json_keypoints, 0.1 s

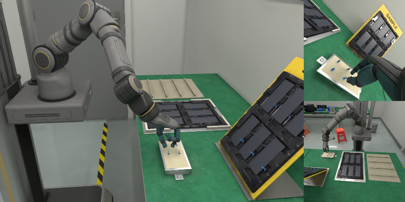R 467 -347 54, 6 -1 -100, 99 -14 6, 3, tips 13 28 105, 13 51 106, 5 37 62. Base. Camera 347 -988 497, 9 90 -42, 100 -10 1
{"arm": {"points": [459.8, -345.8, 174.2, 455.1, -345.6, 53.7, 478.1, -348.8, 55.0], "thumb": [12.5, 27.9, 104.8], "index": [13.0, 50.7, 105.5], "middle": [5.2, 36.8, 62.2]}, "base": [0.0, 0.0, 0.000]}

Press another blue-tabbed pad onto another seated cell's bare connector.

{"arm": {"points": [460.6, -344.9, 156.9, 456.6, -343.8, 36.6, 476.5, -346.4, 37.6], "thumb": [12.5, 33.1, 104.8], "index": [14.0, 44.7, 105.5], "middle": [5.1, 36.7, 61.6]}, "base": [-0.1, 0.1, 0.000]}
